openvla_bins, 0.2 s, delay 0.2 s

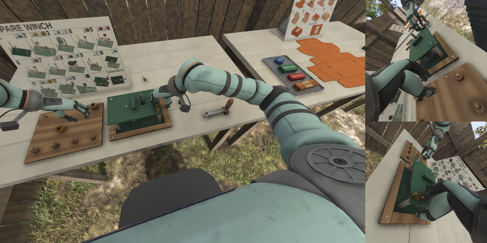R -85 -66 488, -12 42 90, -96 -27 0, 33, tips 12 17 104, 21 63 106, 5 62 106. L -395 -15 469, -4 50 87, -85 44 -29, 26, tips 13 -20 105, 20 -59 106, 5 -59 106. Base. Camera 500, 4 -50 -87

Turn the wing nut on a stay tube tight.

134 132 125 128 128 128 99 128 128 128 128 127 127 128 128 128 128 128 128 128 128 128 82 128 128 128 128 128 128 128 128 128 128 128 128
